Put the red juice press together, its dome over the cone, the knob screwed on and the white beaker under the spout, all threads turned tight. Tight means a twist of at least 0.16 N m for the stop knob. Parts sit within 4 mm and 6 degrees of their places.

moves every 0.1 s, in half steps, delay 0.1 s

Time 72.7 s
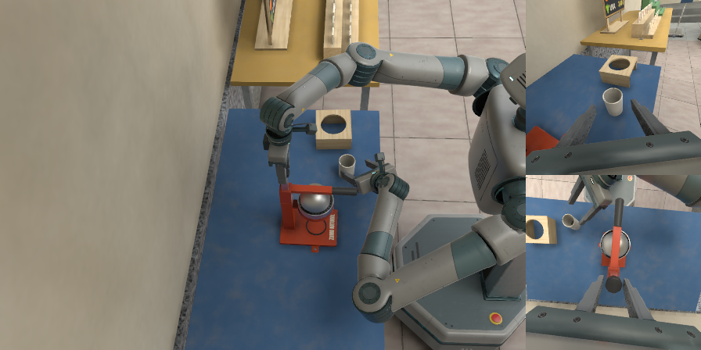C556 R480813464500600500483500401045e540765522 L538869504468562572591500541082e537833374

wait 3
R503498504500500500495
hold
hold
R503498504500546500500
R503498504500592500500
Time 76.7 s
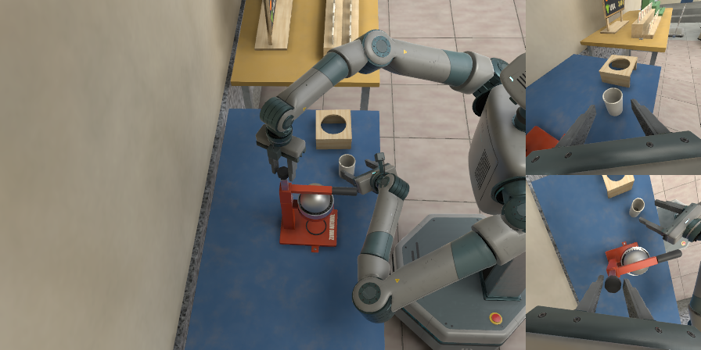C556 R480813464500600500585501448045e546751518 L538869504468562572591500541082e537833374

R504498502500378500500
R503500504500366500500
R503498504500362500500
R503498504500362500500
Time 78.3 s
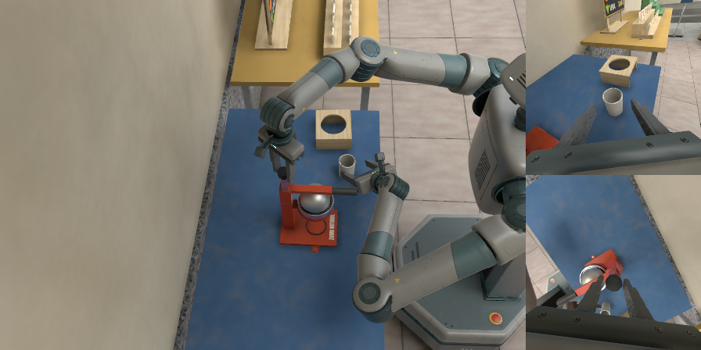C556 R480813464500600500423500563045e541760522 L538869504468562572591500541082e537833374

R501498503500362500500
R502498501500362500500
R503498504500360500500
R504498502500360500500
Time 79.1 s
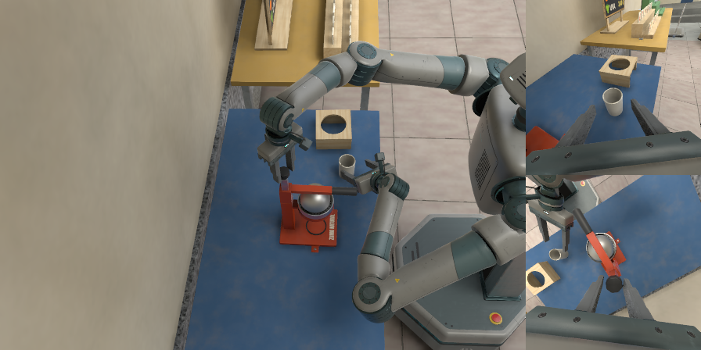C556 R480813464500600500436500423045e540765522 L538869504468562572591500541082e537833374

R504498502500404500500
R504498502500446500500
hold
R504498502499494502486
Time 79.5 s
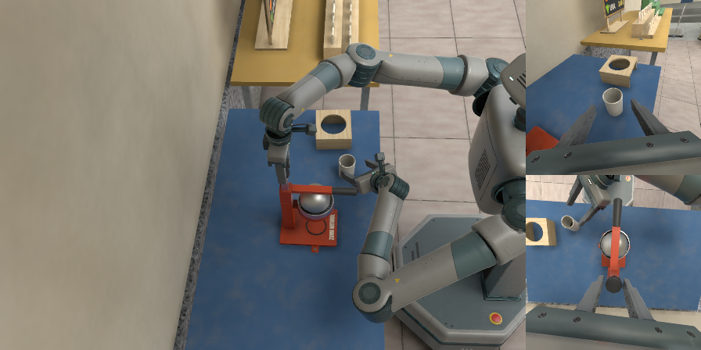C556 R480813464500600500482500402045e539766522 L538869504468562572591500541082e537833374

hold
R503498504500500500495
hold
hold
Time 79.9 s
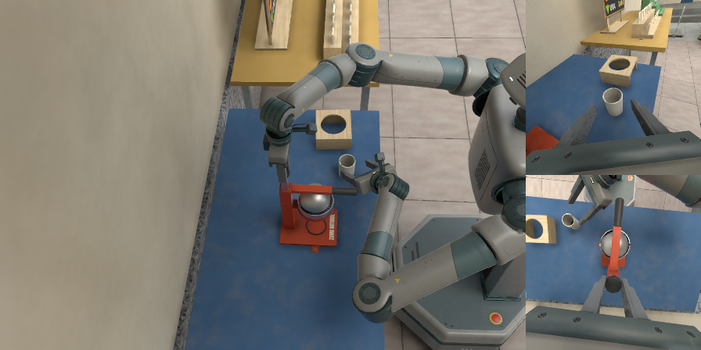C556 R480813463500600500484500401034e539766522 L538869504468562572591500541082e537833374

hold
hold
R503500504500546500500
R503500504500592500500
R503500504500628500500
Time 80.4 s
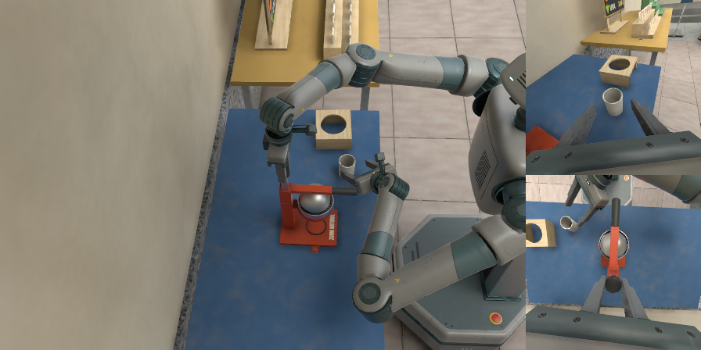C556 R480813463500600500472500404034e539766522 L538869504468562572591500541082e537833374

R503500504500640500500e503488493
R504500506500646500500
R504500506500648500500
R504500506500648500500
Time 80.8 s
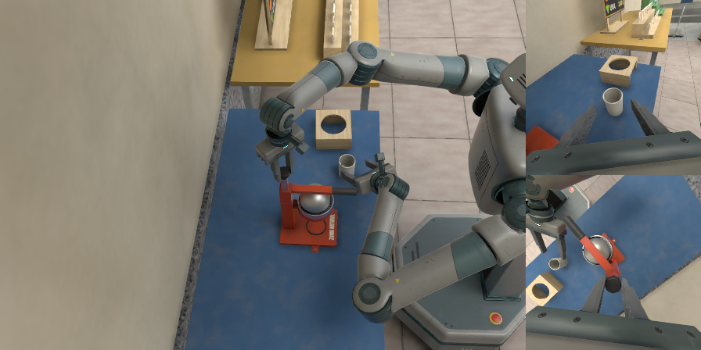C556 R480813463500600499413500451034e540764522 L538869504468562572591500541082e537833374

R504500506500648500500
R506500507501648498500
R506500507501648498500
R506500505501646498500
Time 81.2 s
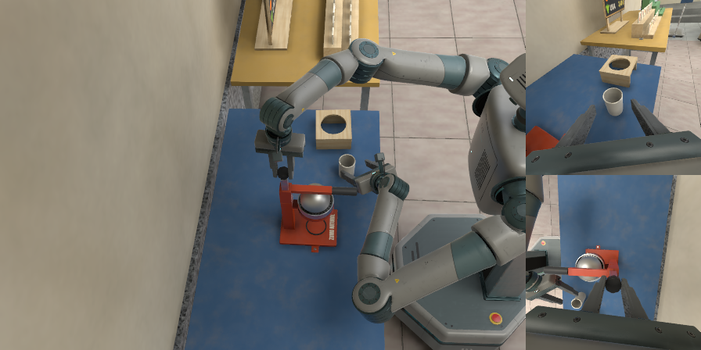C556 R480813463499600499405500530034e541762522 L538869504468562572591500541082e537833374

R508500506501646498500
R508500506501646498500
R508500506501648498500
R509500504499648497500
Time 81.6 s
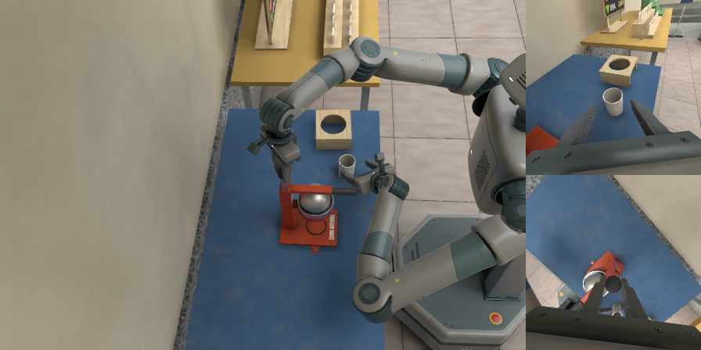C556 R479813463499600500457500590034e542760522 L538869504468562572591500541082e537833374

R509500504499648497500
R509500504499648497500e508486488
R509500504498646499500e507484490
R510500502498646499500
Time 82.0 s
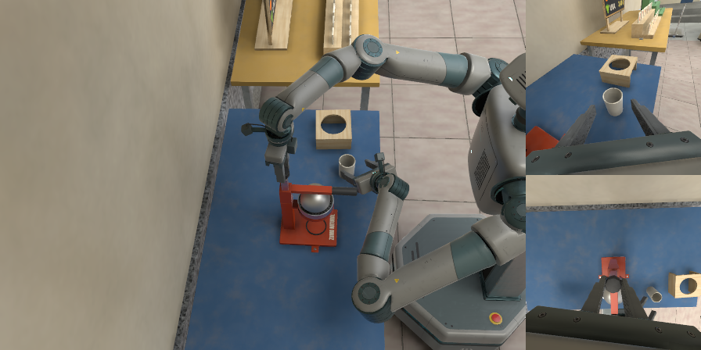C556 R479814464499600500538500593034e543758521 L538869504468562572591500541082e537833374

R508498502500646500500
R508498502499648497500
R508498502499648497500
R508498502499648497500
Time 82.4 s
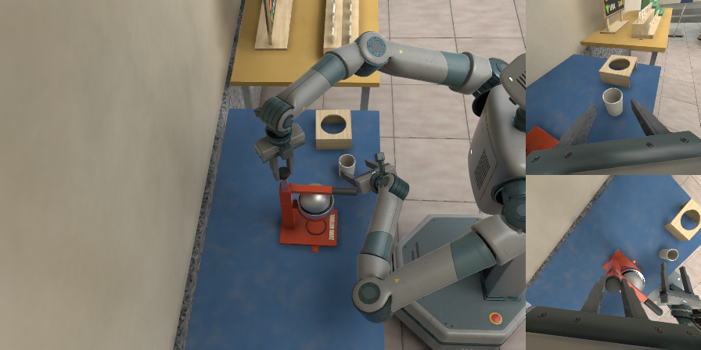C556 R480814464499600500593501536034e544755520 L538869504468562572591500541082e537833374

R506498501501642498500
R506498501501618498500
R506498501501588498511
R506498501500552500500
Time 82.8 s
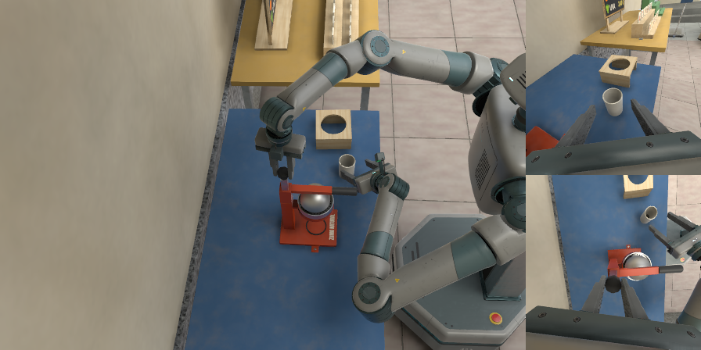C556 R480814464500600500593501462034e546752519 L538869504468562572591500541082e537833374

hold
R503500504500510500500
hold
hold
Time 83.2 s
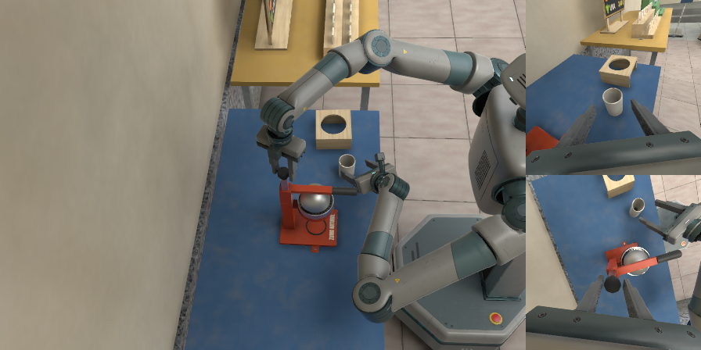C556 R480814464500600500585500448045e546751519 L538869504468562572591500541082e537833374

hold
hold
R504498502500456500500 L496518514
R504498502500412500500 L489538528
R504498502500378500500 L483558545
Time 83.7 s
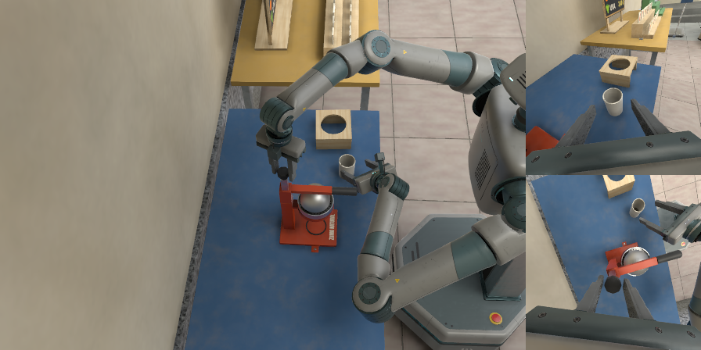C556 R480814464500600500587500451045e546752519 L537869504468562572591500541082e537833374

R501498503500366500500 L476564555e502542543
R503498504500362500500 L477560560e500536547
R504498502500362500500 L478550556
R504498502500362500500 L483540545
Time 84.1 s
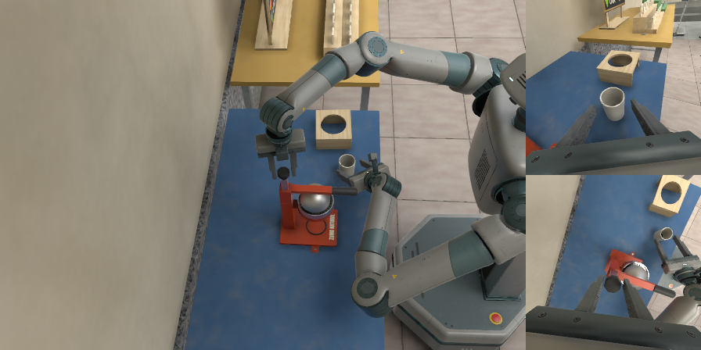C556 R480814464500600500598500520045e544754520 L534879512468562572591500541082e538840381

R504498502500362500500 L488528534
R502498501500360500500 L493516521
R502498501500360500500
R504498500500360500500
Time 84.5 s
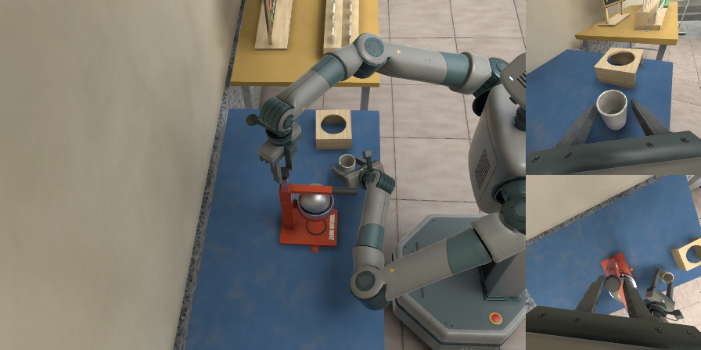C556 R480814464500600500555500583045e543757521 L531885518468562572591500541082e538843387

R504498500500362500500 L502498501500502500472
R504498502500362500500 L502498501
R504498502500362500500
R502498501500360500500 L502498501500500500497
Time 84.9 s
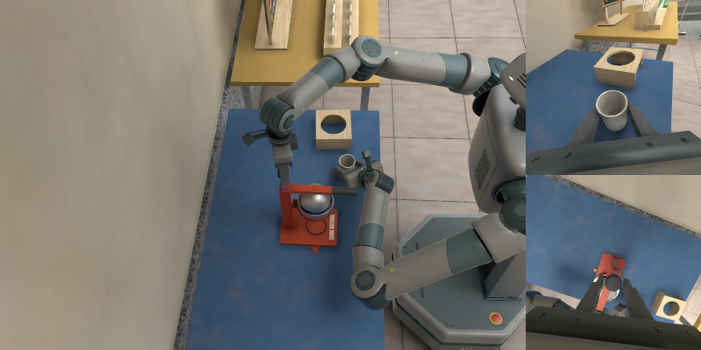C556 R480814464500600500481500598045e542760521 L531885519469562572592500540056e538843387

R502498501500360500500
R504498502500360500500
R504500502500360500500
R504498502500362500500
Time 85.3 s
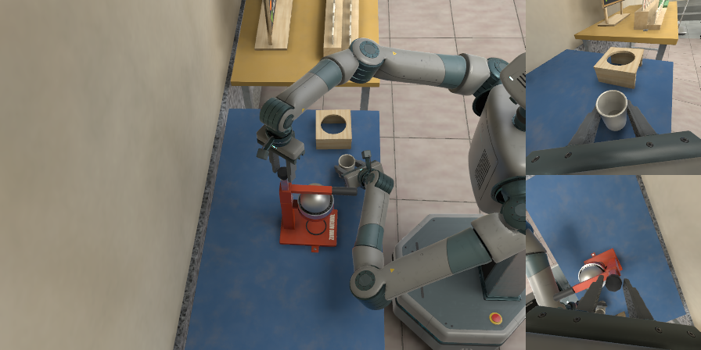C556 R480814464500600500417500556045e541762522 L531885519469562572592500540056e538843387

R504498502500362500500
R504498502500362500500e498508495
R504500502500360500500
R502498501500360500500
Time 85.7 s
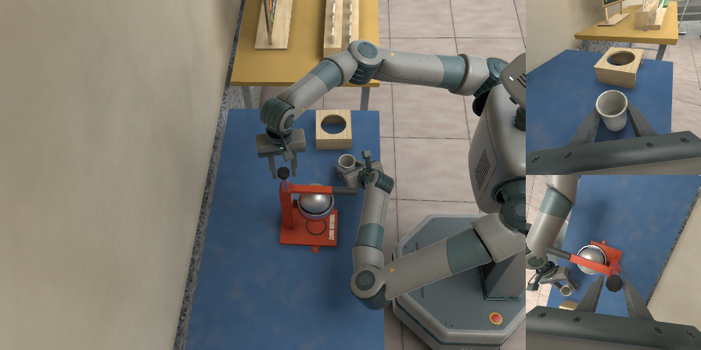C556 R480814464500600500402500481045e540764522 L531885519469562572592500540056e538843387

R502498501500360500500
R504498502500362500500
R504498502500368500500
R504498502500404500500
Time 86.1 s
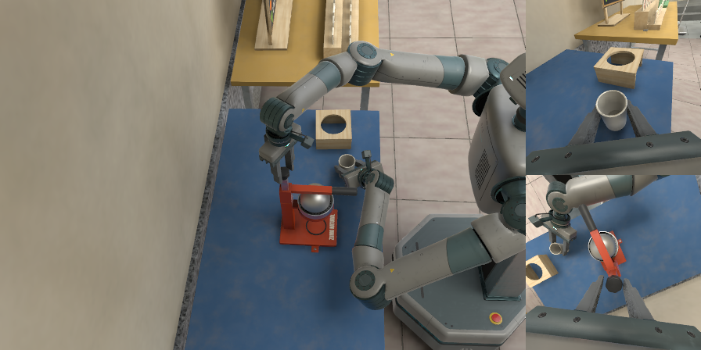C556 R480814464500600500444500417045e540765522 L531885519469562572592500540056e538844387

R504498502500446500500
hold
R502498501500494500486
hold
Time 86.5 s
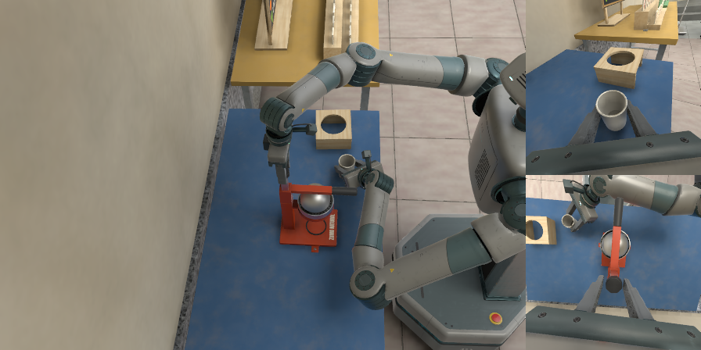C556 R480814464500600500483500401045e539766522 L531885519469562572592500540056e538844387

hold
R503498504500500500495
hold
hold
R503498504502546501500 L506480496
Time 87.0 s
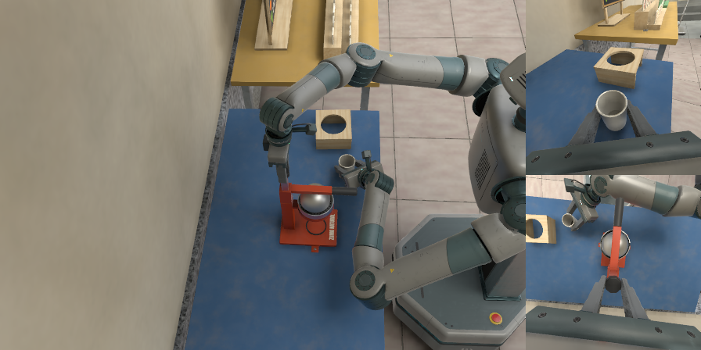C556 R480814463500600500484500401034e539766522 L531885518469562572592500540056e538844387

R503498504500590500500 L512464484
R503498504500624500500 L522460453499496502500e502480459
R505498504500636500500 L529470419499494502500e514486427
R505498504500640500500 L520474390500490500500e528486398
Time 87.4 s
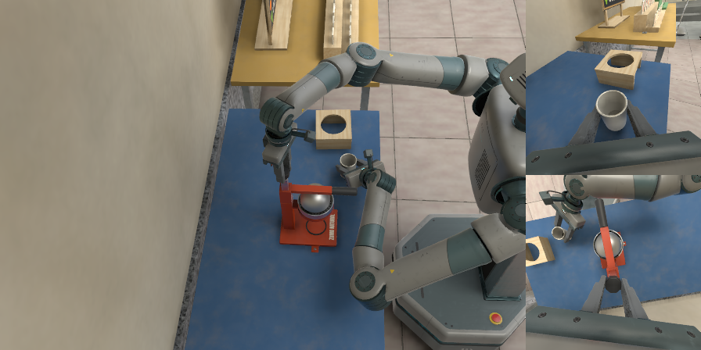C556 R480814463500600499449500414034e540765522 L532881516468562572591500541056e537842385

R505498504500642500500 L506474375500486500500e536482380
R505498504500642500500 L490468370500482500500e541472374
R505498504500644500500 L482466368500480500500e547464372
R506498505500644500500 L478466368500480500500e555458373
